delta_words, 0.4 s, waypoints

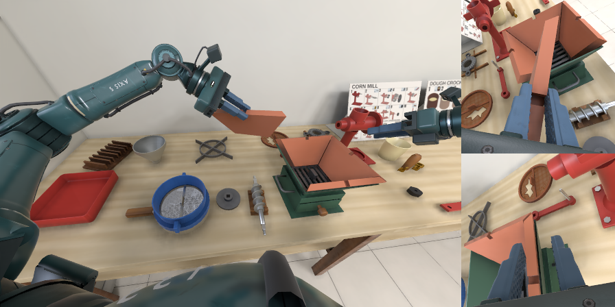R 444 254 400, -45 61 65, 87 45 18, 30. L 36 182 391, 84 55 -1, -31 46 -83, 16. Base. Head 14 40. Camera 500, 0 64 76, 100 0 0

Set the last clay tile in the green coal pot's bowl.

R right 0 L right 54 down 1 near 22 tipaway 4 cw 26 tipleft 1 close 16 B500500500
